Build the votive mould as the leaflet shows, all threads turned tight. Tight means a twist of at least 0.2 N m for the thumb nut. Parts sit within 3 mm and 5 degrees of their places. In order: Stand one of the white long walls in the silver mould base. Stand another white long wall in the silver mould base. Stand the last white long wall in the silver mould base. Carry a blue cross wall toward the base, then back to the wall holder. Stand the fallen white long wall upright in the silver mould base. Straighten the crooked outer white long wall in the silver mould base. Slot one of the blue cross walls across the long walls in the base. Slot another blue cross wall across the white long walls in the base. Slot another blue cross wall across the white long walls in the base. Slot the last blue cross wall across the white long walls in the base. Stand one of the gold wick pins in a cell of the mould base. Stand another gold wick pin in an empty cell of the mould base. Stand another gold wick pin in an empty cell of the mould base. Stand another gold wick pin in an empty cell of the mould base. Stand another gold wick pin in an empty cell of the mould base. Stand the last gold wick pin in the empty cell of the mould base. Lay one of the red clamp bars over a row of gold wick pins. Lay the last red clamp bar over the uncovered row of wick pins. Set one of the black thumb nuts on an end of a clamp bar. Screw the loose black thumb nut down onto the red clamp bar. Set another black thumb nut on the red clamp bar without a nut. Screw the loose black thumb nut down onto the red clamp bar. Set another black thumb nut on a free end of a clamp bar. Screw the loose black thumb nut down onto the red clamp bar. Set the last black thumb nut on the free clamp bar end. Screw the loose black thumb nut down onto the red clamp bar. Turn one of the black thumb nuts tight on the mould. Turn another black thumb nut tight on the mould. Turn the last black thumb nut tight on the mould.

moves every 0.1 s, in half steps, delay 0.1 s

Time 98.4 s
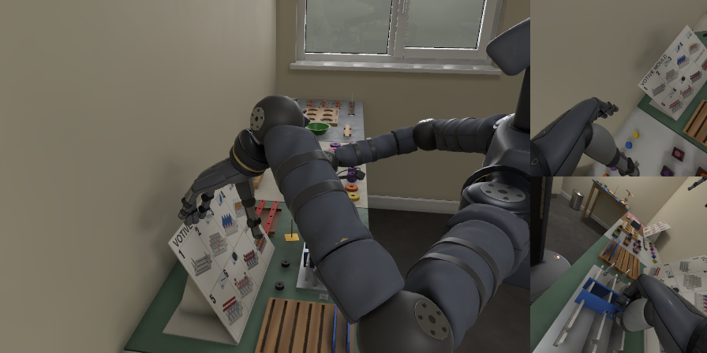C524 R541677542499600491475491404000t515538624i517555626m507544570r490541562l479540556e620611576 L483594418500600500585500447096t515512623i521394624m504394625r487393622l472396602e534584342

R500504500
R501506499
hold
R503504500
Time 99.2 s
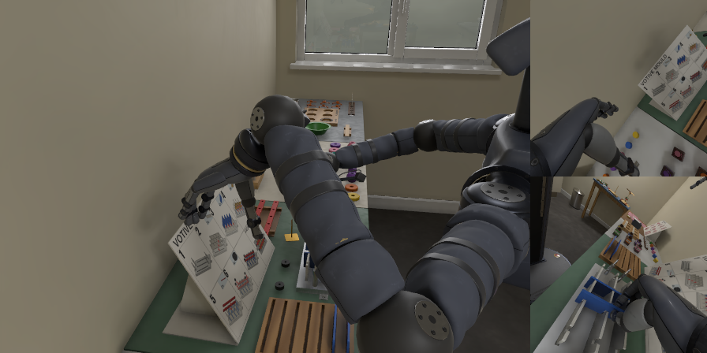C524 R542679542499600491475491404000t515538624i517555626m507544570r490541562l479540556e620612576 L483594418500600500585500447096t515512623i521394624m504394625r487393622l472396602e534584342

R497508500
R497508500500500497500
R499508501500500497500
R500504500e494494500
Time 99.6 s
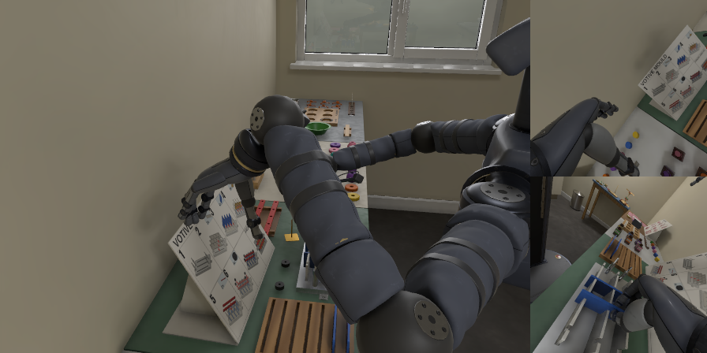C524 R541681543502600491474491404000t515538624i517555626m507544570r490541562l479540556e618613575 L483594418500600500585500447096t515512623i521394624m504394625r487393622l472396602e534584342

hold
hold
hold
R500502500503498500500t501505499i500494498
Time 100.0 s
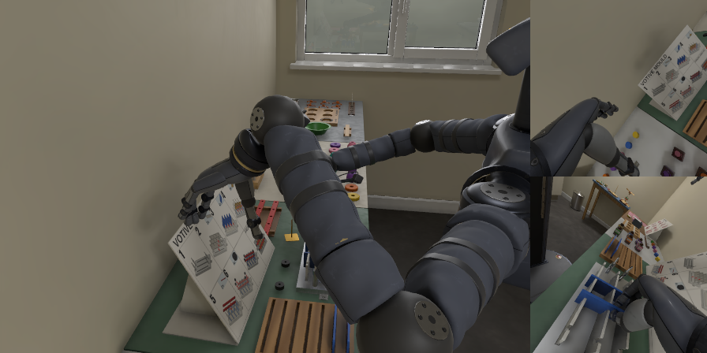C524 R541681542502600491475491404000t515538624i517555626m507544570r490541562l479540556e617612575 L483594418500600500585500447096t515512623i521394624m504394625r487393622l472396602e534584342

R501506499506496500500t502506498i501493497m500500498r500501498l500500499
R500512497508492503500m500500497l500500498
R500516497512490505500t501507498r500501498
R500514497511492503500m500500498r500501498l500501498
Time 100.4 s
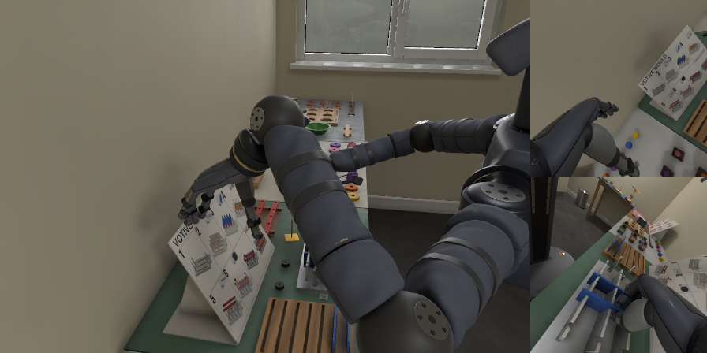C524 R541684542501600497480497402000t516539624i517554625m507544567r490541560l479540555e616612575 L483594418500600500585500447096t515512623i521394624m504394625r487393622l472396602e534584342

R501508499507494502500i501493498
R501504499504496502500
hold
hold
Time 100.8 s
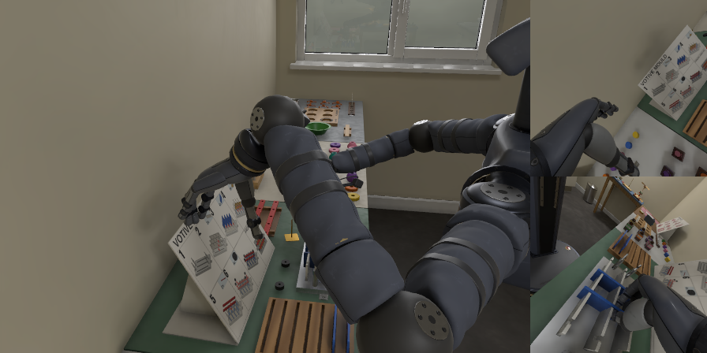C524 R541685542499600501483501402000t516539624i516555626m507544566r490542559l478541553e616612574 L483594418500600500585500447096t515512623i521394624m504394625r487393622l472396602e534584342

hold
Rt500503499i500496499
Rt500501500i500501500
Rt500498500i500501500
Rt500497500i500503500
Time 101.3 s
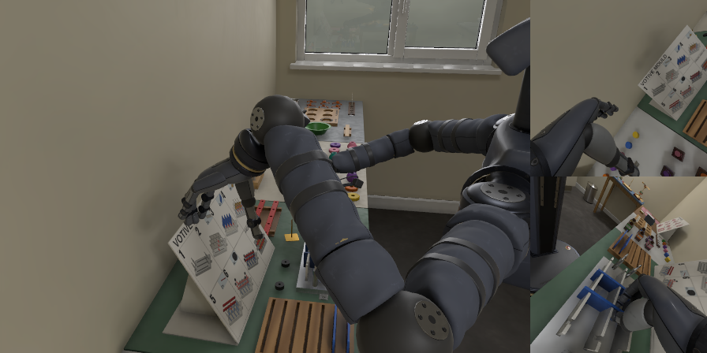C524 R541685542499600501482501402000t516538625i516556626m507544566r490542559l478541553e616612574 L483594418500600500585500447096t515512623i521394624m504394625r487393622l472396602e534584342

Rt500496500i500504500
Rt500495500i499505500m500500502r500500502l500500501
Rm500501503r500499504l500499504
Rm500501504r500499504
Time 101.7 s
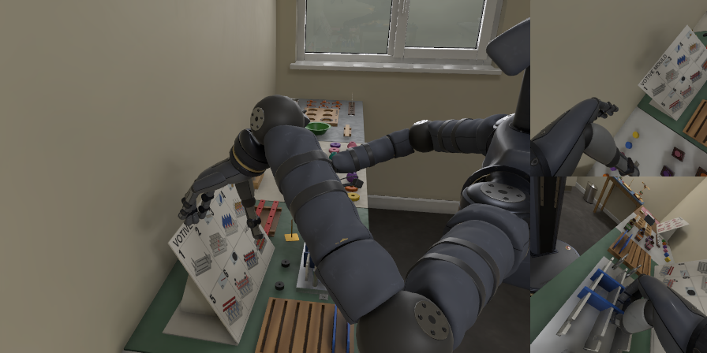C524 R541685542500600501482501402004t515533624i516560626m507544567r490542560l478541554e616612574 L483594418500600500585500447096t515512623i521394624m504394625r487393622l472396602e534584342

Rm499501503r500499504l500500502
Rr500499503l500500502
Rm500500502r500500502
R500498500m500500502r500500502
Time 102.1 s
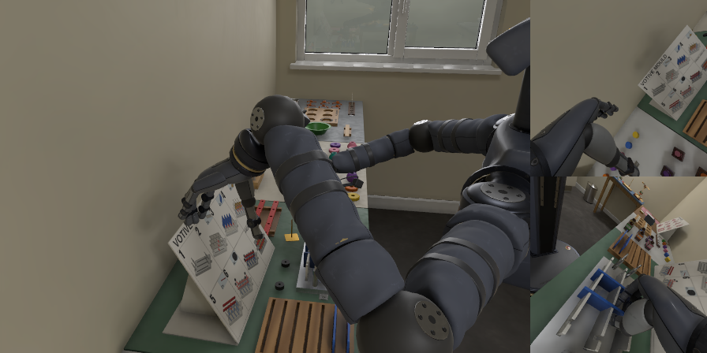C524 R541685542500600501482501402006t515532624i515561626m506545571r490540565l478540558e616612574 L483594418500600500585500447096t515512623i521394624m504394625r487393622l472396602e534584342

R500490500
R500478500m500500501l501499501
R500464494500506500500m500499501
R501454483500518500500
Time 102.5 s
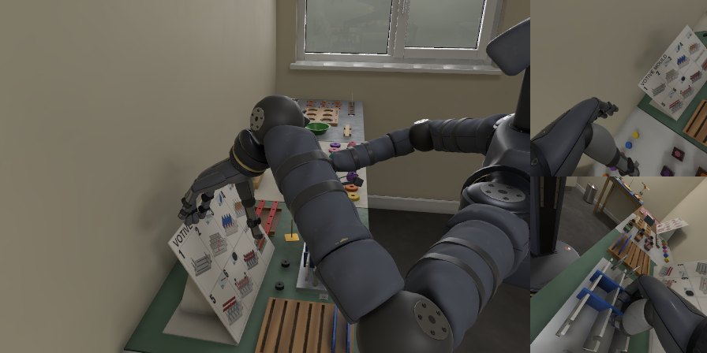C524 R541682542500600501482501402006t515532624i515561626m506545573r490541566l478540559e617610575 L483594418500600500585500447096t515512623i521394624m504394625r487393622l472396602e534584342

R499454460500534500500m500499501
R500464428500546500500e518472514
R498476405500550500500m500500501
R499484402500552500500
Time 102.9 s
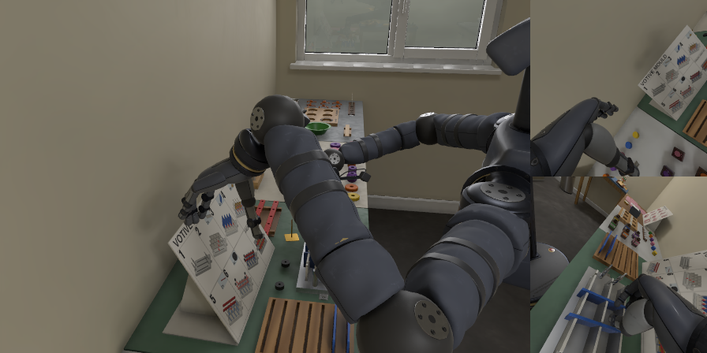C524 R541673531500600501457501410005t515532624i515561626m506544574r490541566l479539559e621605578 L483594418500600500585500447096t515512623i521394624m504394625r487393622l472396602e534584342

R497490404500550500500
R498492405497548500500e477510489
R500496406497548500500e477544480
R498498405500552500500e469568468
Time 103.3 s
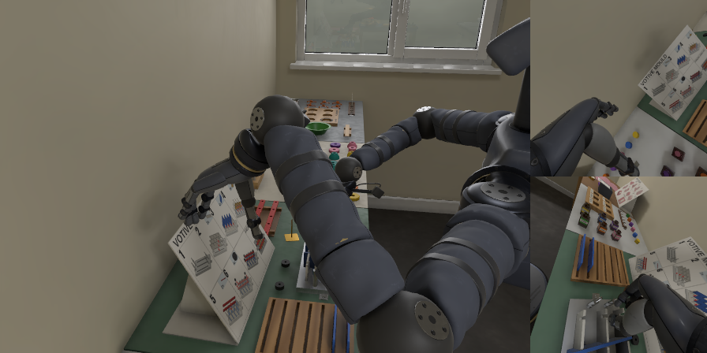C524 R540671510500600501428501430006t515532624i515561626m506544574r490541566l479539559e616607576 L483594418500600500585500447096t515512623i521394624m504394625r487393622l472396602e534584342

R496498396501556501500
R495500389500560503500
R494504388500560503500
R494508388499560501500
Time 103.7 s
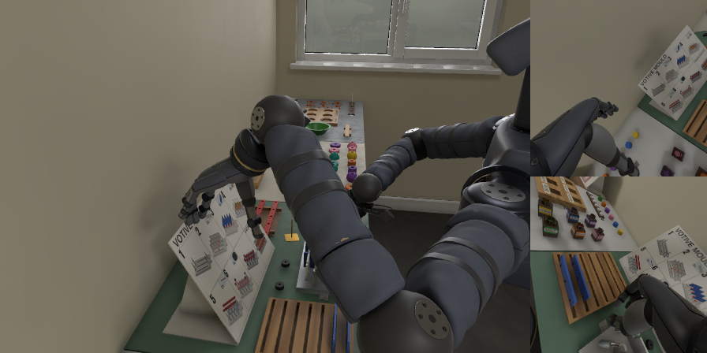C524 R540671488500600501407500464006t515532624i515561626m506544574r490541566l479539559e603623563 L483594418500600500585500447096t515512623i521394624m504394625r487393622l472396602e534584342

R497512388500560500500
R497520401501556501500
R497530422501546501500e459546394
R498538453501532501500
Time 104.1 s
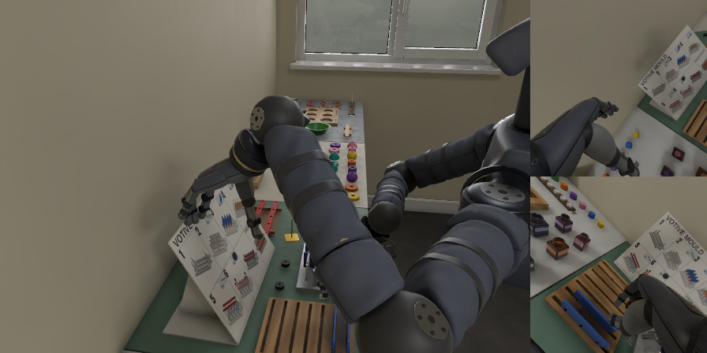C524 R538675466500600500400500504006t515532624i515561626m506544574r490541566l479539559e590636538 L483594418500600500585500447096t515512623i521394624m504394625r487393622l472396602e534584342

R500536482500520500500
R501526499500510500500
R500512503
hold
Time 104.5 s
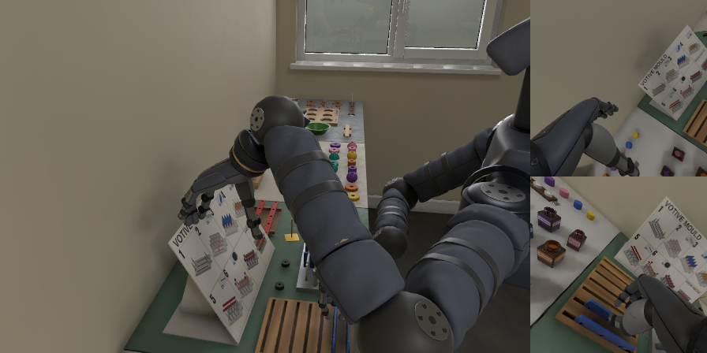C524 R538681462500600500402500518006t515532624i515561626m506544574r490541566l479539559e590640533 L483594418500600500585500447096t515512623i521394624m504394625r487393622l472396602e534584342

R501500499
hold
R501508501
R501518501499500499500t499501500i500498500
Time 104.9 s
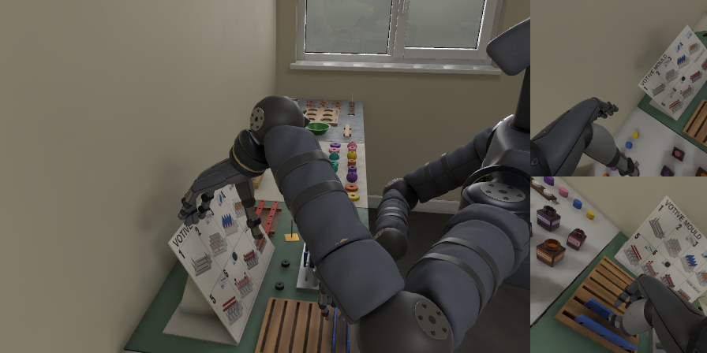C524 R538681461500600501402499517006t515532624i515561626m506544574r490541566l479539559e591640533 L483594418500600500585500447096t515512623i521394624m504394625r487393622l472396602e534584342

R501526501t500505500i501494500
R500528500i501494500
R500522500t500505500i501493500
Rt500505500i501494499
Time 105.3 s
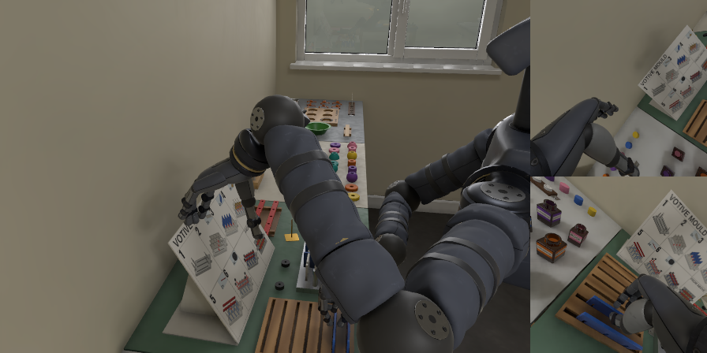C524 R538687462500600500402500517000t515536624i516556626m506544574r490541566l479539559e592642533 L483594418500600500585500447096t515512623i521394624m504394625r487393622l472396602e534584342

Rt500505500
Rt500504498i501495498m500500499r500500499
Rm500500497r500500498l500500498
R500492500t500503498r500500497
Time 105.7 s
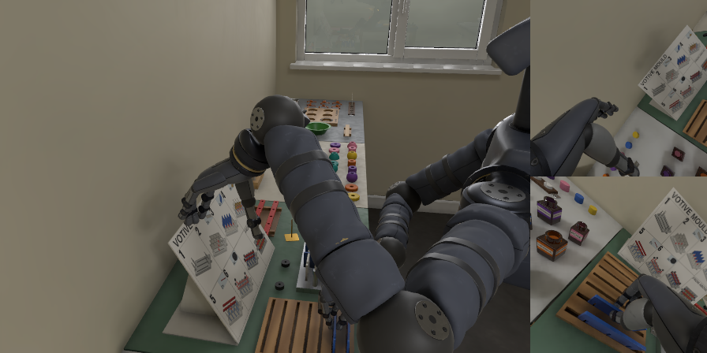C524 R538687462500600500402500517000t515538625i517554626m506544574r490541566l479539559e593642533 L483594418500600500585500447096t515512623i521394624m504394625r487393622l472396602e534584342

R500478500m500500497r500500497l500500498
R500460500500490500500l500500498e486478515
R500446503501474501500e483462532
R501434516500460503500
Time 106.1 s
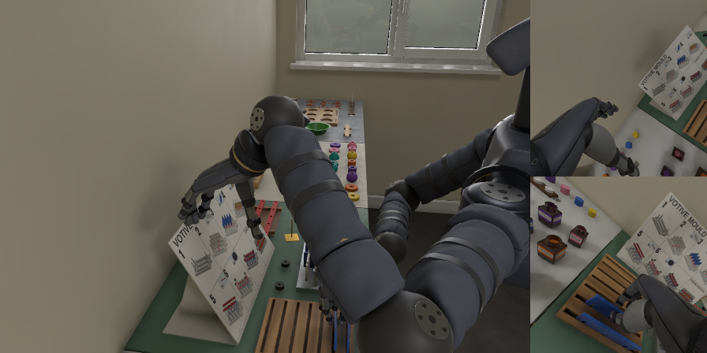C524 R538681462500600500401500512000t515537624i517554626m506544570r490540563l479539556e590638536 L483594418500600500585500447096t515512623i521394624m504394625r487393622l472396602e534584342

R503428530500450503500
R504434550500446503500
R506446567501446501500
R507460577501446501500e548428599
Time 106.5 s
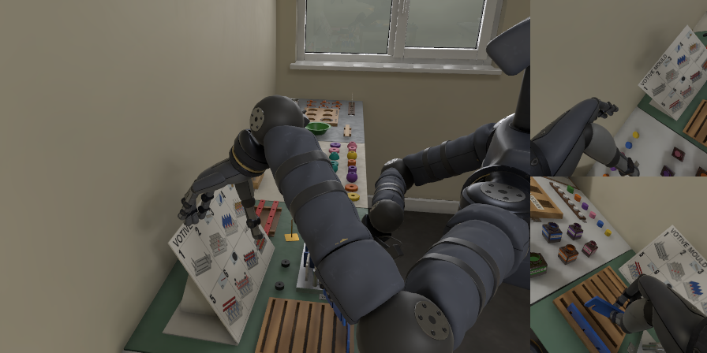C524 R539667469498600500403498476000t515537624i517554626m506544570r490540562l479539556e594625553 L483594418500600500585500447096t515512623i521394624m504394625r487393622l472396602e534584342

R507470583500446503500
R506480585500446503500
R505484587500446503500
R505490587501446501500
